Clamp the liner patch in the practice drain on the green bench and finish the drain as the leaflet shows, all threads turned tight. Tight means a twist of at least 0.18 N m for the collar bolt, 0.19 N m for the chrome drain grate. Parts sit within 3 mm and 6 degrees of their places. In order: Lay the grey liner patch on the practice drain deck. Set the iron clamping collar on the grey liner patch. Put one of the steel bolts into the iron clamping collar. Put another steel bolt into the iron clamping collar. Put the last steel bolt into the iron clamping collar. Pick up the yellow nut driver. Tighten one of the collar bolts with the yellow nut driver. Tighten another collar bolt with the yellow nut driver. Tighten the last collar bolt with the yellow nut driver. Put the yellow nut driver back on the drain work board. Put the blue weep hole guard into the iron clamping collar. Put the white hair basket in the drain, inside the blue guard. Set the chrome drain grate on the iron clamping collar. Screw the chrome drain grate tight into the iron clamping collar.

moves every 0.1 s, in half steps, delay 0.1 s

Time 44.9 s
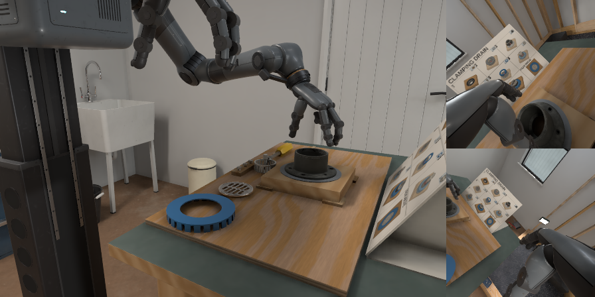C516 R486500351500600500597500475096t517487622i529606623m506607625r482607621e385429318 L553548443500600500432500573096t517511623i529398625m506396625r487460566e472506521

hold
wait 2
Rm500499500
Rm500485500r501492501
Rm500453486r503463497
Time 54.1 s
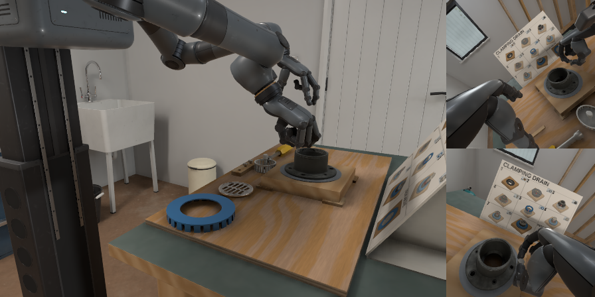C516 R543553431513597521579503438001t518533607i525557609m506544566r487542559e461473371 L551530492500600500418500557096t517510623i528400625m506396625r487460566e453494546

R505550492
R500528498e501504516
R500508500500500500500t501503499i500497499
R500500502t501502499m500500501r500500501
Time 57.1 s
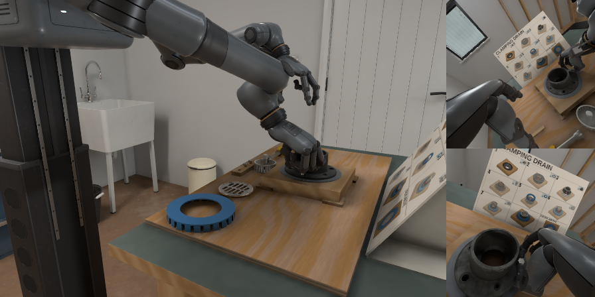C516 R545566431514597521576503435001t518533607i525557609m506544568r487542560e461478382 L551530492500600500418500557096t517510623i528400625m506396625r487460566e453493546

R500502500
hold
hold
R500496498
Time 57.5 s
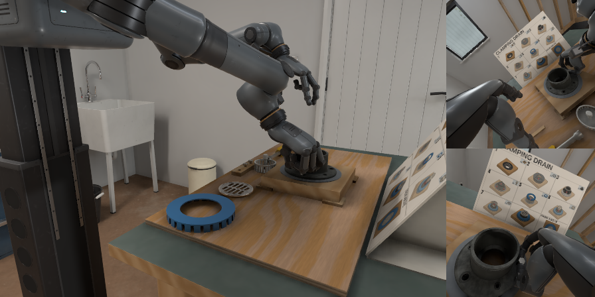C516 R545566431514597521576503435001t517533607i525557609m506544569r487542560e461478382 L551530492500600500418500557096t517510623i528400625m506396625r487460566e453493546

R500492496m500500499
R502498496
R502506500
R500508500
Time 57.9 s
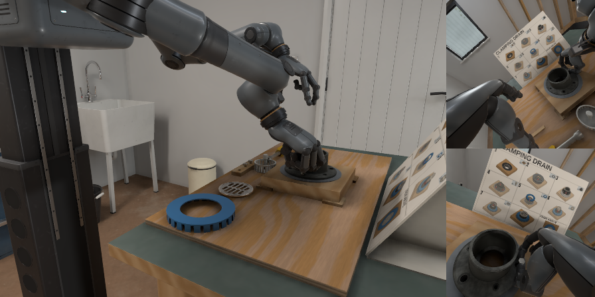C516 R545566430514597521576503435001t517533607i525557609m506544568r487542560e461478382 L551530492500600500418500557096t517510623i528400625m506396625r487460566e453494546

Rm500500501
hold
hold
R500496500
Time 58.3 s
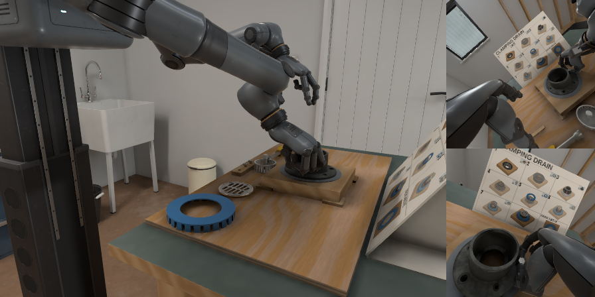C516 R545566431514597521576503435001t517533607i525557609m506544569r487542560e461478382 L551530492500600500418500557096t517510623i528400625m506396625r487460566e453493546

R500492500t501504499i500496498m500500499
R500494502t501503499i500497498m500500498
R501500506m500500499
R501506506
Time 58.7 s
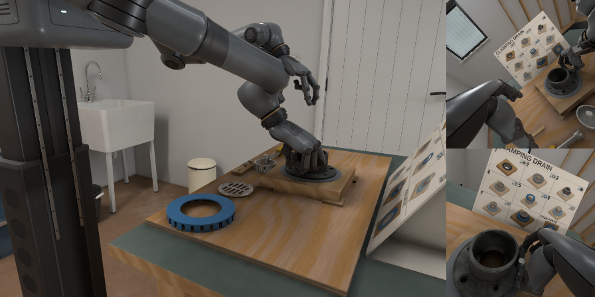C516 R545565431514597521576503435001t517533607i525557609m506544568r487542560e461478382 L551530492500600500418500557096t517510623i528400625m506396625r487460566e453494546

R500508502i500497499m500500501
hold
hold
hold
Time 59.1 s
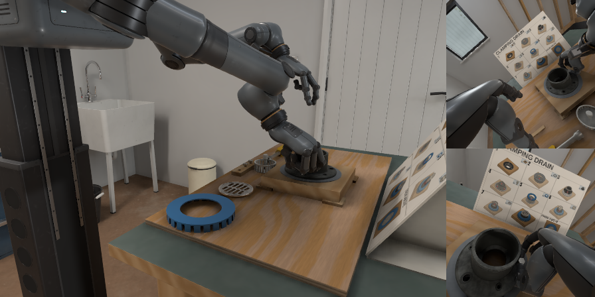C516 R546566431514597521576503435001t517533607i525557609m506544568r487542560e461478383 L551530492500600500418500557096t517510623i528400625m506396625r487460566e453494546

R500504498
R500506498
R500508500
R500508500
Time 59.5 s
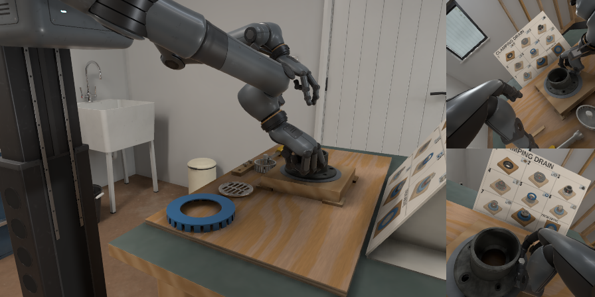C516 R546567431514597521576503435001t517533607i525557609m506544568r487542560e461479384 L551530492500600500418500557096t517510623i528400625m506396625r487460566e453494546

hold
hold
hold
hold
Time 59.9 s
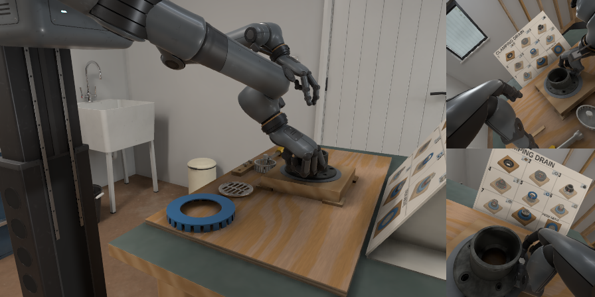C516 R546568431514597521576503435001t518533607i525557609m506544568r487542560e461479385 L551530492500600500418500557096t517510623i528400625m506396625r487460566e453494546

hold
R498500500
R498502500
hold
Ri500496498
hold
Ri500495497m500500499
Ri500496498r500500499
Rt500501500i500499500r500500499
Rt500499500i500501500m500500501r500500501
Rt500498500i500501500m500500501r500500501
Rt500497500i500502500
Rt500497500i500502500
Rt500495501i501506500m500500501r500500501
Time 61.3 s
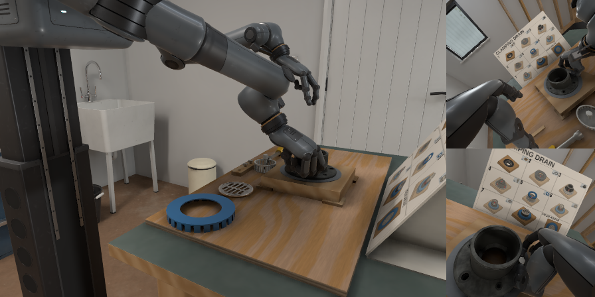C516 R546568431514597521576503435004t518531607i525559609m506544568r487542561e461479385 L551530492500600500418500557096t517510623i528400625m506396625r487460566e453494546

Rt500495501i501507500m500500503r500499503
Rt500495501m500500505r500499504
Rt499496501i500504500r500499504
Rt499500501i500499500m500500504r500499504
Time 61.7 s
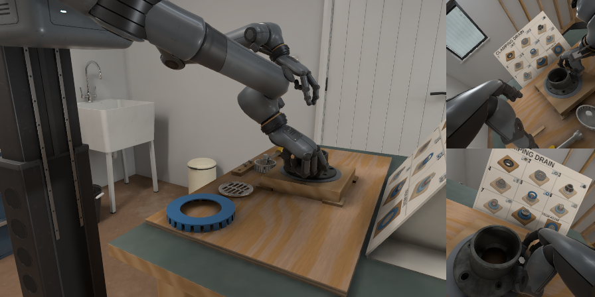C516 R546568431514597521576503435012t518526607i526566609m506544572r487541564e461479385 L551530492500600500418500557096t517510623i528400625m506396625r487460566e453494546

Rt500502500i500497499m500500502r500500502
Rt500506498i499493497m500500499r500500499
Rt501510497i499491496m500500497r500500497
Rr500500497
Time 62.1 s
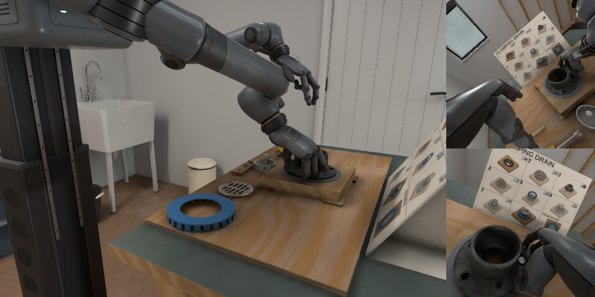C516 R546569431514597521576503435004t518531606i525560606m506544573r487540565e461479385 L551530492500600500418500557096t517510623i528400625m506396625r487460566e453494546

Rt499497502i500504503m500500502r500500502
Rt499494502i500507504
Rt500494502i501507503
Rt500495502i500503501
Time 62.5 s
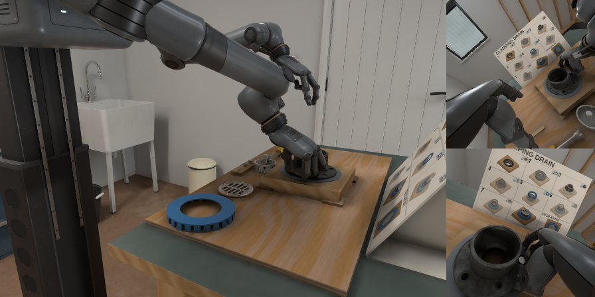C516 R546568431514597521576503435008t517529607i526564609m506544575r487540567e461479385 L551530492500600500418500557096t517510623i528400625m506396625r487460566e453493546

Rt500497501i500501500
Lm500506500
Ri500499500 Lt500501500m500529495
Lt500502499i500495498m500552474
Ri500499500 Lt500502499m500550457
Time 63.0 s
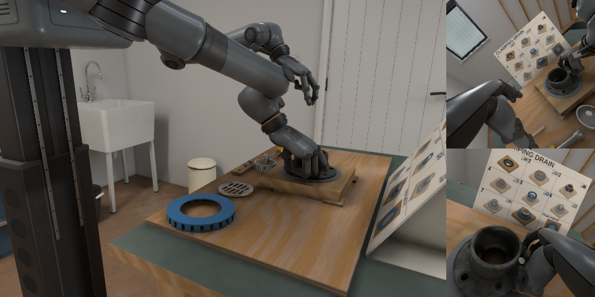C516 R546568431514597521576503435010t517527607i526565609m506544575r487540567e461479385 L551530492500600500418500557087t517511622i528400625m506415623r487460566e453494546

Rt499499501 Lm500529461
Lm500510478
hold
Rt499499501 Lm500501494
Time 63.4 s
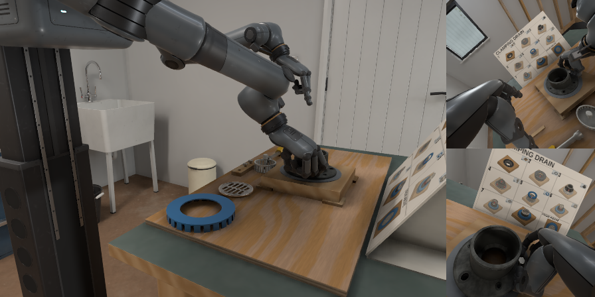C516 R546568431514597521576503435010t517528608i525564609m506544575r487540567e461479385 L551530492500600500418500557068t517512622i529399625m506456580r487460566e453494546

hold
R500494500t500500501 L496504498500506500500t500489502i500502500
R498476498 L485512491502520502500t500484501i499508500
R495450491498498500500 L472522481504536504500t500483496i499509499
